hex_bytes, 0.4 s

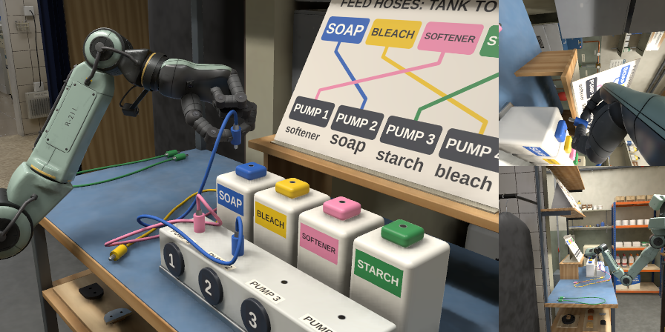R -17 234 839, 52 61 -59, 83 -21 52, 2, tips 24 40 129, 24 70 131, 8 54 76, -14 51 67. Base. Camera 443, 0 32 95, 100 0 0

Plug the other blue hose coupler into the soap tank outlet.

6BC8489317EB488620FFF800800800800800800800800800800800800800800800
